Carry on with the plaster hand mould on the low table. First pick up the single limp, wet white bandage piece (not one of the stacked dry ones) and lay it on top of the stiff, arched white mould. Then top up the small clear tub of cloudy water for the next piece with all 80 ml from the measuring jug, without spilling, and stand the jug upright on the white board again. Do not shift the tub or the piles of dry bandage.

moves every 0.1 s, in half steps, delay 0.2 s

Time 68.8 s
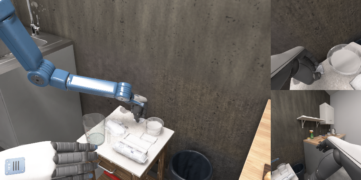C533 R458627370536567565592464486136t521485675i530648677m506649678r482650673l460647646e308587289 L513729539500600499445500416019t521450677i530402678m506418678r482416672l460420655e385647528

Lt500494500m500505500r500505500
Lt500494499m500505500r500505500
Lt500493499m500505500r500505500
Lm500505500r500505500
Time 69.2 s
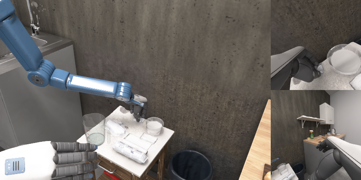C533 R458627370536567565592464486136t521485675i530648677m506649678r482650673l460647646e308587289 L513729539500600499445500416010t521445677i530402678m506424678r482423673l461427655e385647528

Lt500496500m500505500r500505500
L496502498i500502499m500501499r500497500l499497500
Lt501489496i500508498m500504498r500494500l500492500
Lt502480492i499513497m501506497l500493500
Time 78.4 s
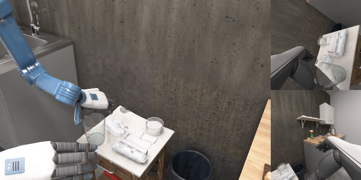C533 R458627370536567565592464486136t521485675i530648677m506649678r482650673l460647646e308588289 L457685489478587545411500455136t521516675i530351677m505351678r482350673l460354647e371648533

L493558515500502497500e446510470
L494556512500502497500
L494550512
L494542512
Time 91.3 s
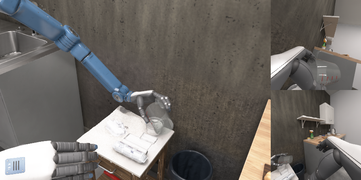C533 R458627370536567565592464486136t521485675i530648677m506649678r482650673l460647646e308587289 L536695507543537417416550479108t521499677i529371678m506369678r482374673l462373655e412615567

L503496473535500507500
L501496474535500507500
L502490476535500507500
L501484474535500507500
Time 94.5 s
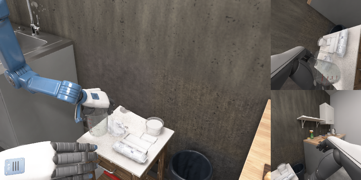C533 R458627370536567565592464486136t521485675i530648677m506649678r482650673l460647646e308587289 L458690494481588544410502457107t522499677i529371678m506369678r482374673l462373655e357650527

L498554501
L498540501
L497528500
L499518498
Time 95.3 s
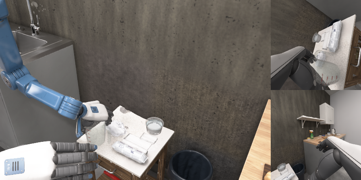C533 R458627370536567565592464486136t521485675i530648677m506649678r482650673l460647646e308587289 L456706493479587545410501456107t521499677i529371678m506369678r482374673l462373655e354650524

hold
hold
hold
hold
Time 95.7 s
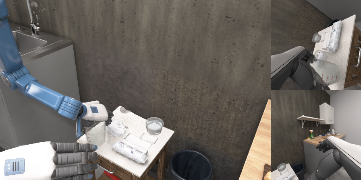C533 R458627370536567565592464486136t521485675i530648677m506649678r482650673l460647646e308587289 L456706493479587545410501456107t521499677i529371678m506369678r482374673l462373655e353650524

hold
hold
Lt500489501i500506501m500503500r501502500l500499500
Lt501500500i500501500m500501500r500501500l500499500
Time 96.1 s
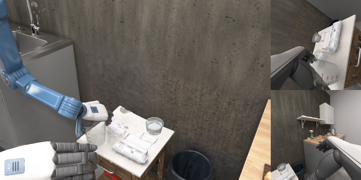C533 R458627370536567565592464486136t521485675i530648677m506649678r482650673l460647646e308587289 L456706493479587545410501456107t521499677i529371678m506369678r482374673l462373655e353650524

Lt500501500i500499500m500499500r500499500
hold
Lt499500500i500499500m500498500r500498500l500498499
Li500499500r500498500
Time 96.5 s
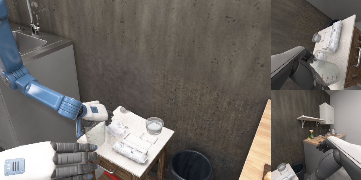C533 R458627370536567565592464486136t521485675i530648677m506649678r482650673l460647646e308587289 L456706493479587545410501456111t521502677i529370678m505368678r482373673l462374655e353650524

Lt500504500i500494500m500495500r500495500l499493498
Lt500509500i500489500m500492500r500488500l498487495
Lt501510499i500490500m500489500r500484500l499488495
Lt501509499i500491500m500489500r500485500l499485493
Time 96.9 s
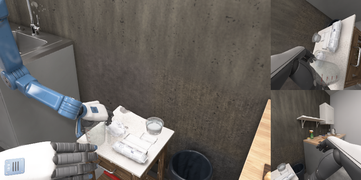C533 R458627370536567565592464486136t521485675i530648677m506649678r482650673l460647646e308587289 L456706493479587545410500456118t521504677i529366678m505364678r482369673l462372655e353650524

Li500494500m500492500
Li500496499r500495500l498488494
Lt500501500i500498500
Li500498499
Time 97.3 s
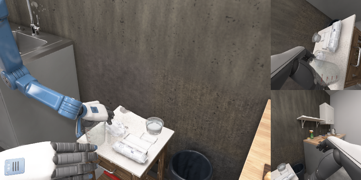C533 R458627370536567565592464486136t521485675i530648677m506649678r482650673l460647646e308587289 L456706493479587545410500456136t522515675i530353677m505352678r482352673l462359649e353650524

Ll499496498
hold
hold
hold
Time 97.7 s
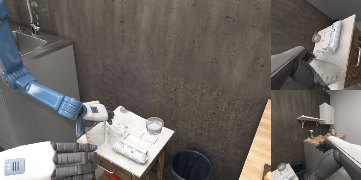C533 R458627370536567565592464486136t521485675i530648677m506649678r482650673l460647646e308587289 L456706493479587545410500456136t522516675i530352677m505351678r482350673l461355647e353650524

hold
hold
hold
L498496501
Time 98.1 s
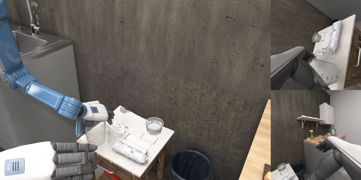C533 R458627370536567565592464486136t521485675i530648677m506649678r482650673l460647646e308587289 L456706493479587545410500456136t522516675i530351677m505351678r482350673l460353646e353650524

hold
L498496501
L498496501
L498492501
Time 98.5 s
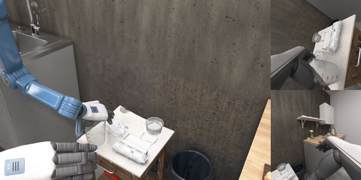C533 R458627370536567565592464486136t521485675i530648677m506649678r482650673l460647646e308587289 L456706493479587545410500456136t522516675i530351677m505351678r482350673l460353646e353650524

L500484500
L502470496
L503456490
L504448489e524502492
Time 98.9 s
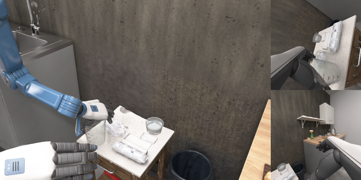C533 R458627370536567565592464486136t521485675i530648677m506649678r482650673l460647646e308587289 L456703493479587545410500456136t522516675i530351677m505351678r482350673l460353646e353650524

L508440487497500500500e525502494
L512432486493500498500e523502491
L516428488485500493500e516502491
L520426490477500489500e510502493
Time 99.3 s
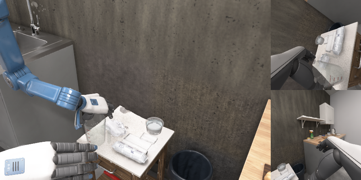C533 R458627370536567565592464486136t521485675i530648677m506649678r482650673l460647646e308587289 L457692490480588543410501456136t522516675i530351677m505351678r482350673l460353646e356651524

L522430489476500488500e505502494
L522438489476500488500e507502492
L518450491480498490500e506502491
L514462495484498492500
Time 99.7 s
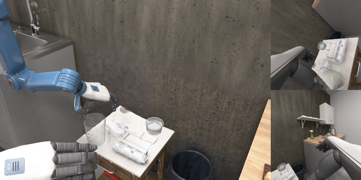C533 R458627370536567565592464486136t521485675i530648677m506649678r482650673l460647646e308587289 L462677487487595529410500456136t522516675i530351677m505351678r482350673l460353646e357651523

L508476497491500494500
L500490500
hold
hold
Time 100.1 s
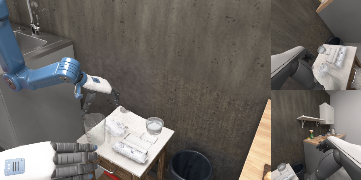C533 R458627370536567565592464486136t521485675i530648677m506649678r482650673l460647646e308587289 L465671485491598519410500456136t522516675i530351677m505351678r482350673l460353646e358651522

hold
hold
hold
hold
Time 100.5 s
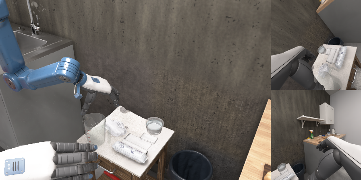C533 R458627370536567565592464486136t521485675i530648677m506649678r482650673l460647646e308587289 L465671485491598519410501456136t522516675i530351677m505351678r482350673l460353646e357651522

hold
hold
hold
hold
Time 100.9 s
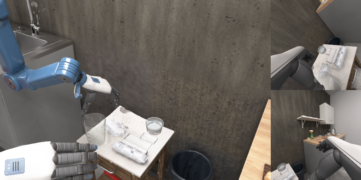C533 R458627370536567565592464486136t521485675i530648677m506649678r482650673l460647646e308587289 L465671485491598519410501456136t522516675i530351677m505351678r482350673l460353646e357651522

hold
hold
hold
hold
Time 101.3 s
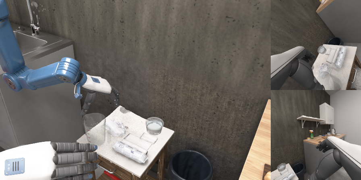C533 R458627370536567565592464486136t521485675i530648677m506649678r482650673l460647646e308587289 L465671485491598519410501456136t522516675i530351677m505351678r482350673l460353646e357651522

hold
hold
hold
hold
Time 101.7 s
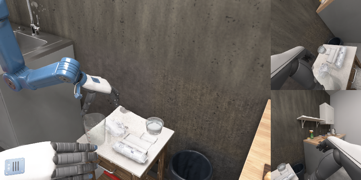C533 R458627370536567565592464486136t521485675i530648677m506649678r482650673l460647646e308587289 L465671485491598519410501456136t522516675i530351677m505351678r482350673l460353646e357651522

done
